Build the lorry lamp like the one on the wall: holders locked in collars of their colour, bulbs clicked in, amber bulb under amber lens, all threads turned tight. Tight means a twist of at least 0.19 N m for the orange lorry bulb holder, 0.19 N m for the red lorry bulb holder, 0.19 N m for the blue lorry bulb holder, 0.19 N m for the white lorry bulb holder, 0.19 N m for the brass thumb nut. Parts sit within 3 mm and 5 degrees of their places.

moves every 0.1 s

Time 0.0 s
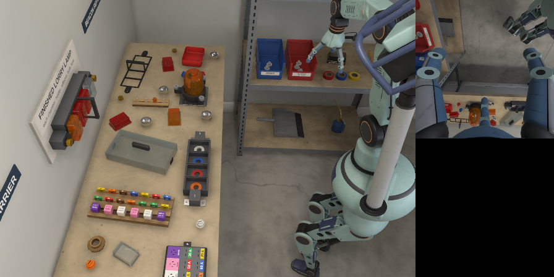C550 R631762580499600500450499413142t500418647i571541647m429541647e643667500

Rt500501500i499499500m501499500
Rt500505500i493496501m507496501
Rt500516504i476486506m524486506
Rt500518504i473484505m527484505
Rt500517503i473484503m527484503
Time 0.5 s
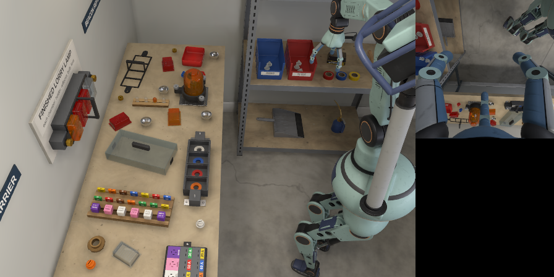C550 R631762580499600500450499413118t500429649i557532651m443532651e643667500

Rt500511500i473484498m527484498
Rt500509499i474485496m526485496
Rt500510498i477487495m523487495
Rt500513496i485492496m515492496
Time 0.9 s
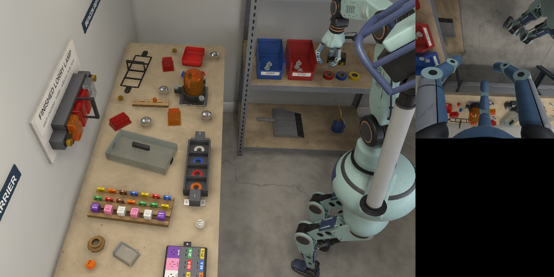C550 R631762580499600500450499413056t500445650i523513650m477513650e643667500

Rt500510497
Ri496498499m504498499
hold
hold
R499500499
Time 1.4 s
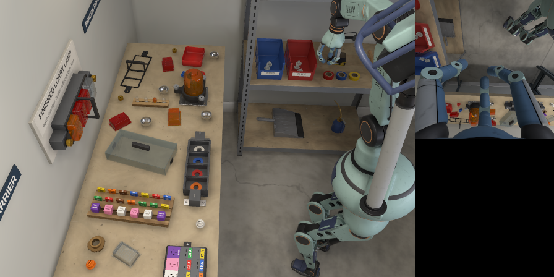C550 R631762580499600500450499413031t500457647i512507647m488507647e643667500

R493499492500501500500
R485499483500502500500
R476501472500504500500
R468505464500505500500
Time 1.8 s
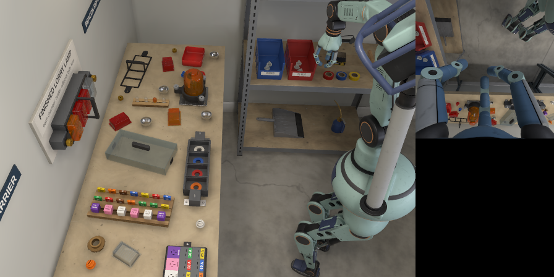C550 R625762573499600500447499415031t500457647i512507647m488507647e643666495

R465508461500506500500
R464510460500506501500
R464511459500506501500
R464511460500506501500
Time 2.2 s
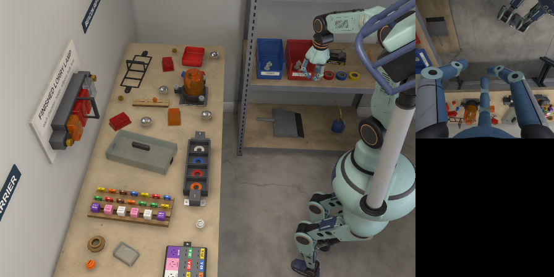C550 R610767555500600500440500420031t500457647i512507647m488507647e644664485

R464511460499506501500
R464512460499507501500
R463512460499507501500
R464512460499506500500
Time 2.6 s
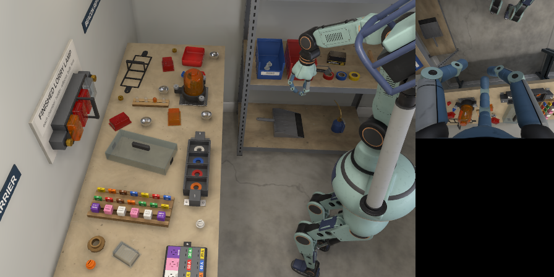C550 R595771538500600500432500427031t500457647i512507647m488507647e644664482

R463513460500506501500
R463513459499506501500
R464513459499506501500
R464513460499506501500
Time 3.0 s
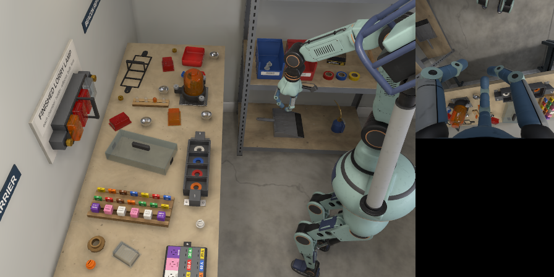C550 R579777521500600500426500433031t500457647i512507647m488507647e641664484

R463514460499506501500
R463514460499507501500
R463513460499507501500
R464513460499506501500
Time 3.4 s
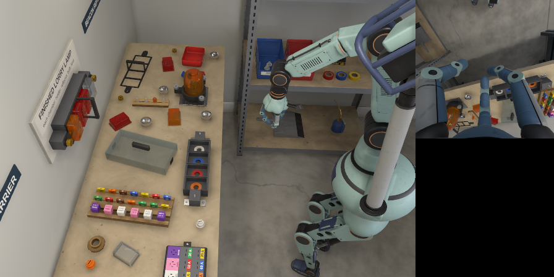C550 R564783503500600500420500441031t500457647i512507647m488507647e631667485

R464514460499506501500
R463514460500506501500
R463514460500506501500
R463515459499506501500
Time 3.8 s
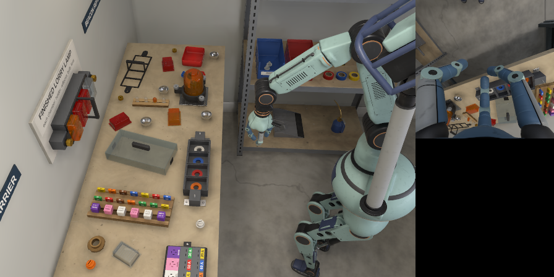C550 R551788488500600501415501447031t500457647i512507647m488507647e617672483

R463515460499506500500
R464515460499506500500
R464515460499507501500
R464515460499507501500
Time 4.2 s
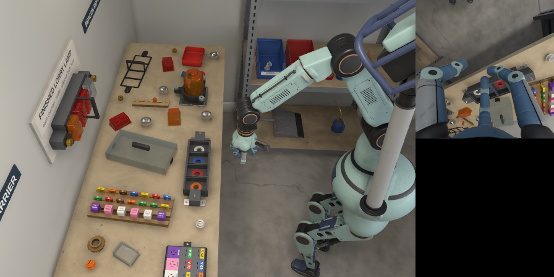C550 R533795469500600500410501457031t500457647i512507647m488507647e602680477

R464515461499506501500
R465515461500506501500
R465515461500506501500
R464516461499506501500
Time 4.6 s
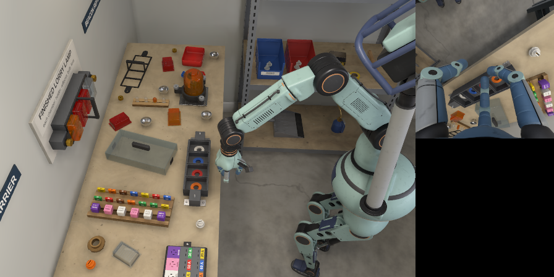C550 R518801451500600501406501465031t500457647i512507647m488507647e589692468

R465516461499505501500
R465516460
R465517460500501501500
R466518462
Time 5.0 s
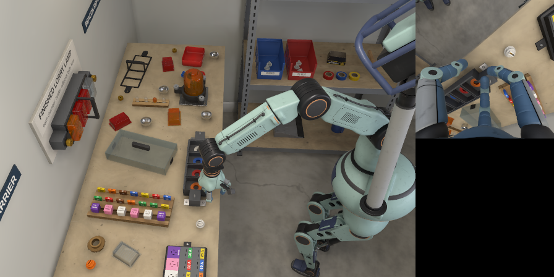C550 R503808434500600500405500470031t500457647i512507647m488507647e578709458

R466519463
R469519466
R480519477
R490517489
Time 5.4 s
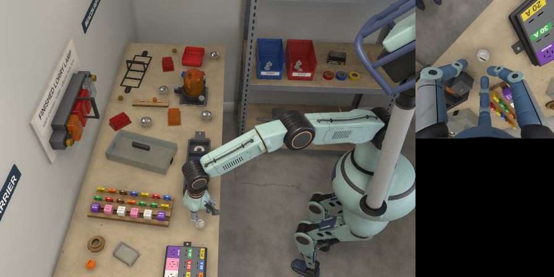C550 R491815421500600501405501470031t500457647i512507647m488507647e570732449

R496509497
hold
hold
hold
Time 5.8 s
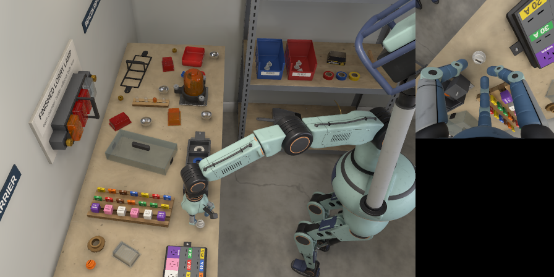C550 R490819420500600500405500470031t500457647i512507647m488507647e569735448

hold
hold
hold
R501508499
R503516498500501499500
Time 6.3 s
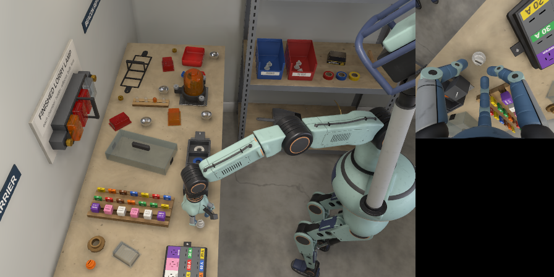C550 R490821419500600500405500470031t500457647i512507647m488507647e569736448

R503520498
R501519499
R501517500
R500512500
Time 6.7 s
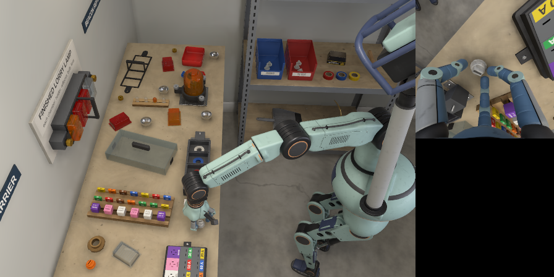C550 R491828419501600500404501470031t500457647i512507647m488507647e569740448

R500506500
hold
hold
hold
Rt500507500i498499500m502499500
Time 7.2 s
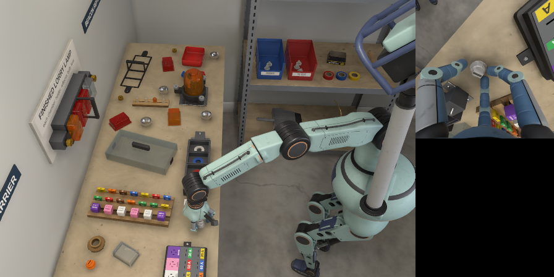C550 R491830419501600500404501470031t500457647i512507647m488507647e569741447

hold
Rt500507500i499499500m501499500
Rt500507500
Rt500507500
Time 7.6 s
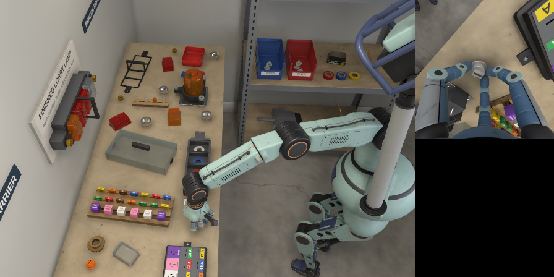C550 R491830419500600500404501470022t500467647i510506647m490506647e569741447

Rt500506500
Rt500505500
Rt500507499
Rt500508498m501499499
Rt500509497m501497499
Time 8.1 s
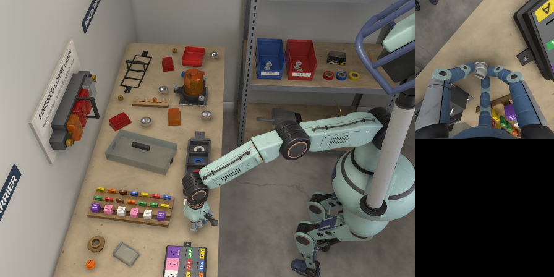C550 R491830419500600500404501470020t500472647i511507647m490508647e569741447

Ri499498500m502495499
Ri499497499m502493498
R500499500
R500492501
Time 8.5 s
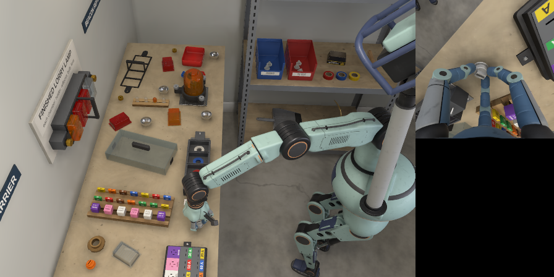C550 R491829419501600500404501470019t500473647i510507647m489508647e569741447

R500483503
R499473512500503500500
R499467523500505500500
R499469535500506500500
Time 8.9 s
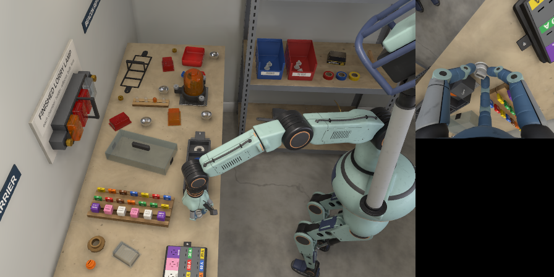C550 R491819424500600500403500474019t500473647i510507647m489507647e570732451

R499475544500506500500
R499483548500506500500
R499488550500506500500
R499492550500506499500
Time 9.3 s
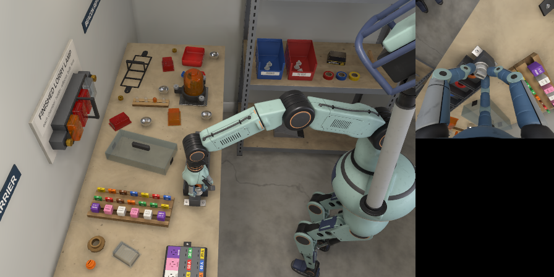C550 R490810447500600500401500484019t500473647i510507647m489507647e571721462

R499494551500507499500
R499496551501506500500
R498497552501506500500
R498500552500506500500
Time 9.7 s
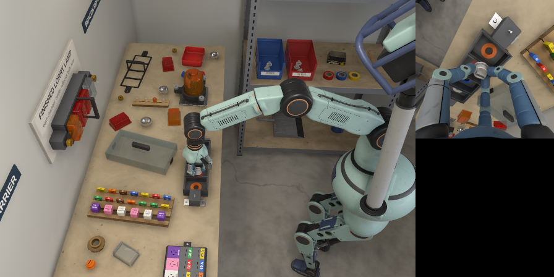C550 R490809467500600500400500492019t500473647i510507647m489507647e572718473

R499502551500506500500
R499503551501507500500
R499504551501507500500
R499506552500505500500
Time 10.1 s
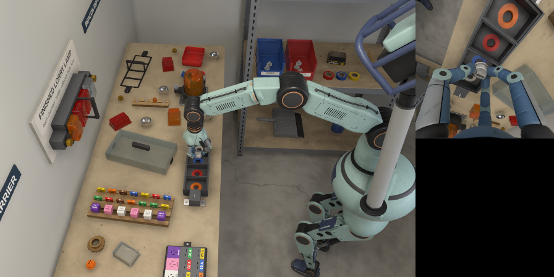C550 R489810492500600500400500503019t500473647i510507647m489507647e571720484

R498508551500504500500
R499511546
R499514541
R499516525
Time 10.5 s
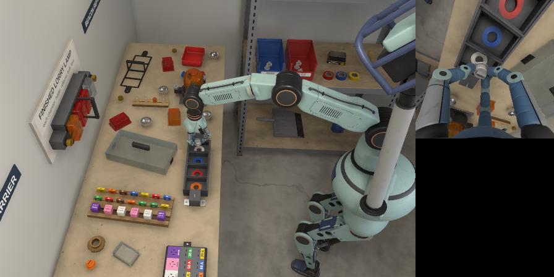C550 R488814509500600500400500506019t500473647i510507647m489507647e570727494

R500517510
R500511501
hold
hold
hold
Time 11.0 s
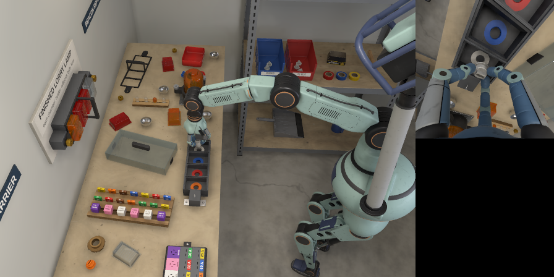C550 R488819512500600500400500506019t500473647i510507647m489507647e569730495

hold
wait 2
R503509498500499505500
R506517497500499509500
R506515498
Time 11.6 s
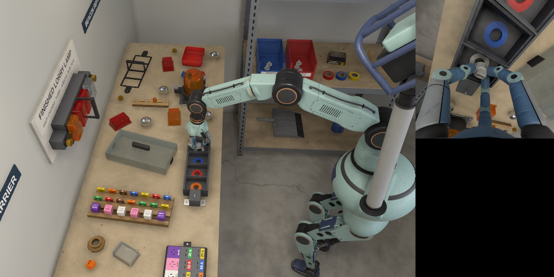C550 R490823511494600500400494505019t500473647i510507647m489507647e571724495

R503510499500500502500
R500509500
R499507500
R499505500t500499500i500499500m501498499
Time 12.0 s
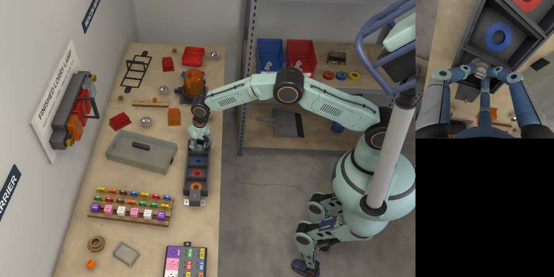C550 R490826511492600500400492505019t500473647i509507647m489507647e571724496

Rt500498500m502497499
Rt500498500m501497499
Rt500501499
Rt500493500i501500500
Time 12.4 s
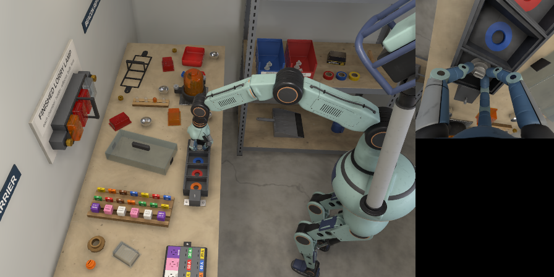C550 R490827511491600500401491505019t500469647i508506646m490506647e571725496

Rm501498499
Rt500493500m501498499
Rt500498500
Rt500500501i504501502m500500499
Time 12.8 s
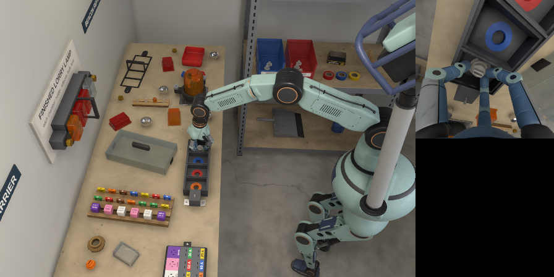C550 R490827511492600500400492505022t500463647i507506646m490505646e571725496

Rt500501500m499501500
Rt500502500i505501502m499502501
Rt500503500i506501502m499503502
Rt500501500i506500502
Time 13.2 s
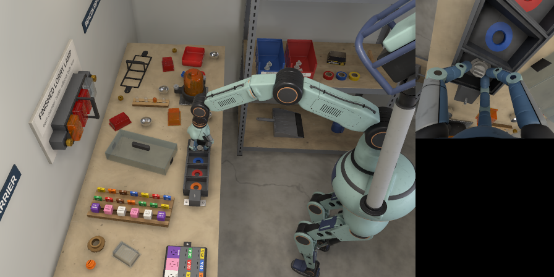C550 R490827511492600500400492505022t500464647i508507646m490506646e571725496

hold
hold
hold
R500499499
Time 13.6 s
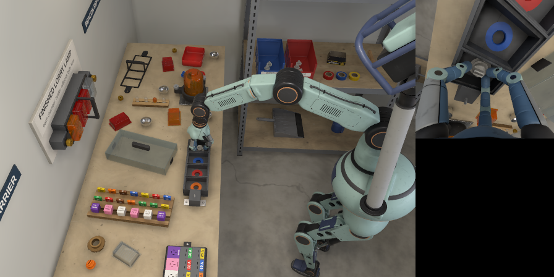C550 R490827511492600500400492506022t500465647i508507646m491507647e571725496

R499498499
R499494499t500499500i500499500m499498500
R500490499i499500499m500498499
R500486500
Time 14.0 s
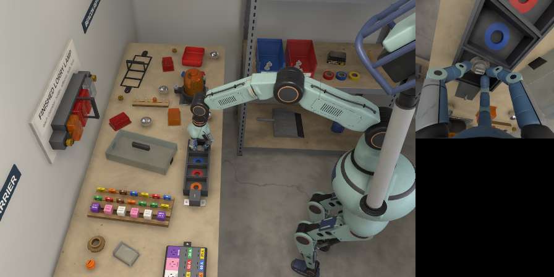C550 R490824511492600500400492505023t500464647i509506646m490506647e572724495

R500483500t500499500i500500499
R500476500i501500500
R500470500t500499500i502500501
R500472500
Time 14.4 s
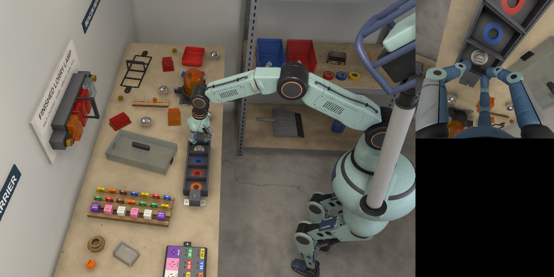C550 R490813511492600500400492505024t500463647i509506646m490506646e574718495

R500480500
R500489500
hold
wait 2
B501502501
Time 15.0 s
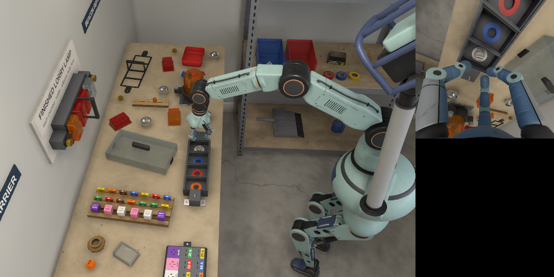C550 R490809511492600500400492505024t500463647i510506647m490506646e575716495

B503505503
B505508506
B508512509
B510516511
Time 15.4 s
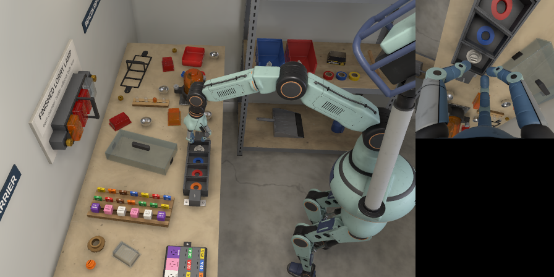C550 R486809506492600500400492504024t500463647i510506647m490506646e571716492

B511519513
B513521515
B515525517
B516527519
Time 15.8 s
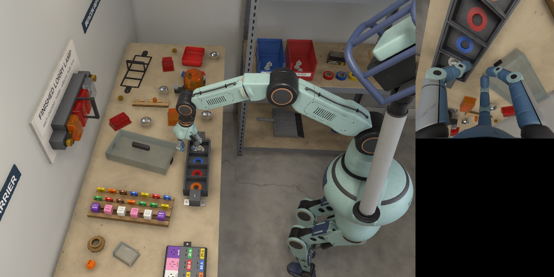C550 R475809494492600500400492499024t500463647i510506647m490506646e561716483

B518530521
B519532523
B520534524
B521536525
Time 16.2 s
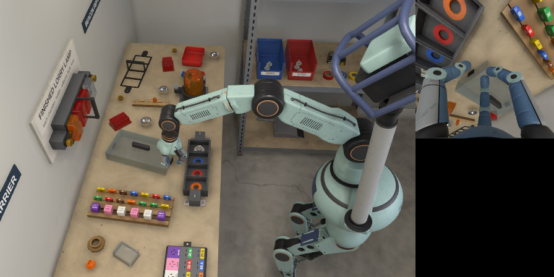C550 R463809477492600499401492493024t500463647i510506647m490506646e547716469

B522537526
B523538527
B524540527
B523540527
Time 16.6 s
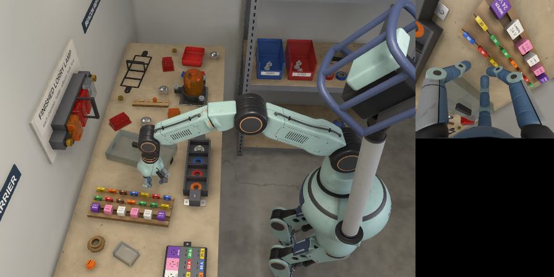C550 R445809449492600498402492484024t500463647i510506647m490506646e531716450

B523539527
B523539528
B523539528
B523539527
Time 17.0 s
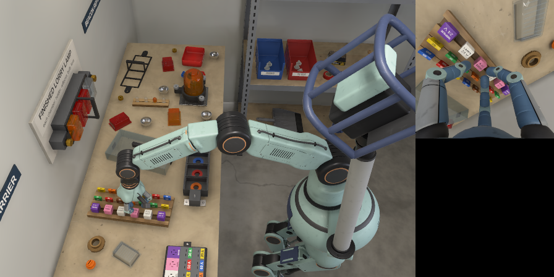C550 R431809422492600498403492476024t500463647i510506647m490506646e517716431

B522537526
B521535524
B520534523
B519532522
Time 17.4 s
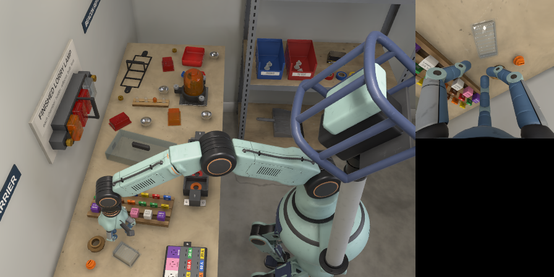C550 R420809396492600497405492469024t500463647i510506647m490506646e505716412

B518529521
B516526519
B514523516
B512521514
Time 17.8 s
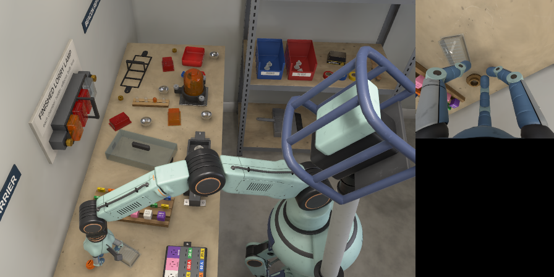C550 R414809378493600497407492464024t500463647i510506647m490506646e497716397

B511518513
B509515511
B507511508
B504507505
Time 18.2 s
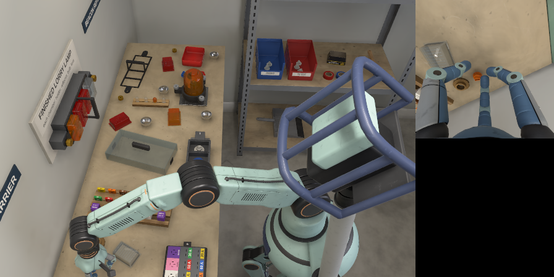C550 R410809364493600497408492461024t500463647i510506647m490506646e493716388

B502504502
hold
hold
hold
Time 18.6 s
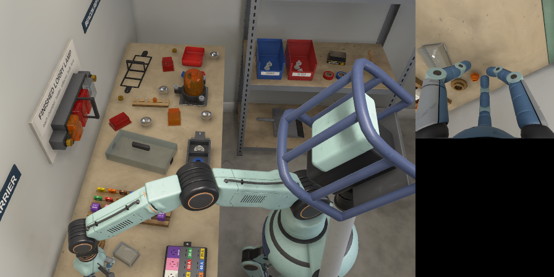C550 R410809363493600496409492460024t500463647i510506647m490506646e493716387

R499496502500508500500
R498493504500517500500
R496493507500524499500
R495496509500529499500
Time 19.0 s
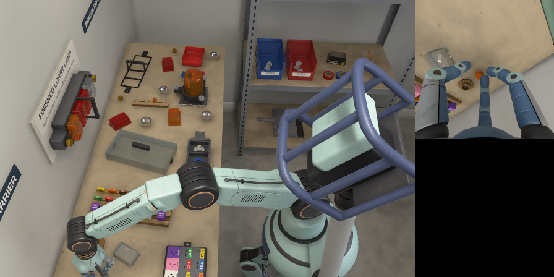C550 R409807365493600498402493481024t500463647i510506647m490506646e493716387

R495499510500532499500
R495500509500533499500
R495501509500533499500
R495502509500532500500
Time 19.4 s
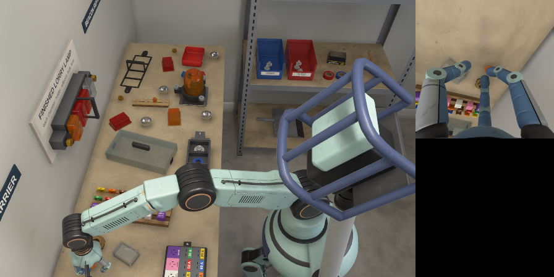C550 R407807369495600501405495529024t500463647i510506647m490506646e491719388

R495503509500532500500
R495503509499532499500
R495503509499532499500
R495504509499532500500
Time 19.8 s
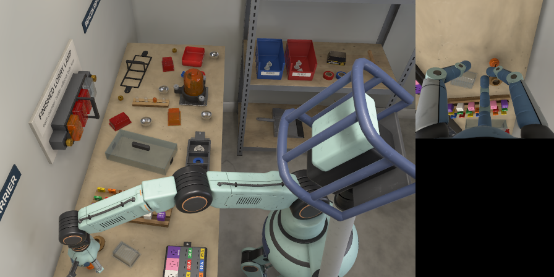C550 R405808373497600503429496570024t500463647i510506647m490506646e489724389

R496504509499533500500
R496504509499532500500
R495504508499532500500
R495505508499532500500
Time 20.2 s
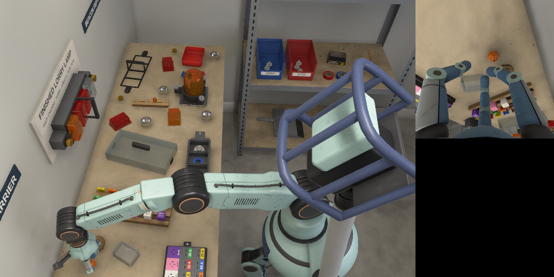C550 R403810377499600502470497595024t500463647i510506647m490506646e487729391

R496506508499532500500
R496506508499532500500
R496506508499533500500
R496506508499531500500
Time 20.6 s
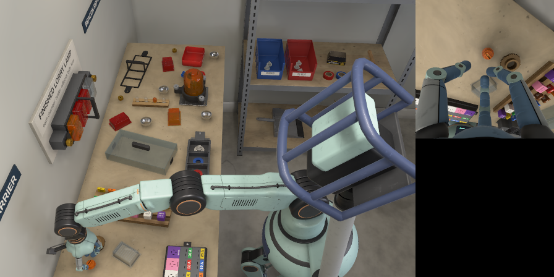C550 R401812380500600501512499599024t500463647i510506647m490506646e485734393

R496508508499526501500
R496510508499520501500
R497514506500511500500
R498517504500503500500
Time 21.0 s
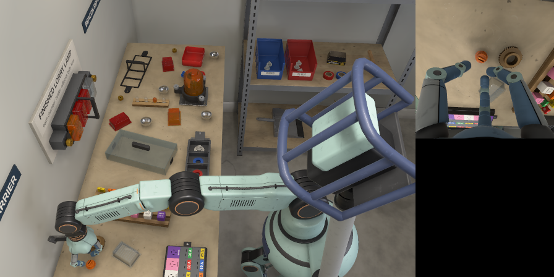C550 R399816383500600500546500589024t500463647i510506647m490506646e484739394

R498512502
R499504501
R500500500
hold
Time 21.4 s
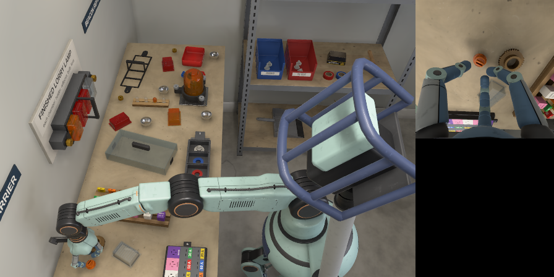C550 R399820384500600500547500588024t500463647i510506647m490506646e484741395

Rt500494499i502501500m498501500
hold
Rt500495500
hold
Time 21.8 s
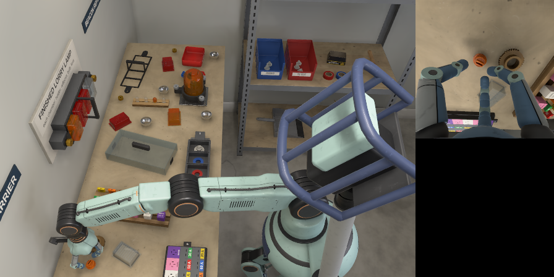C550 R399820384500600500547500588031t500457647i512507647m488507646e484741395

hold
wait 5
R500508500
R500515500500501500500
R500518500
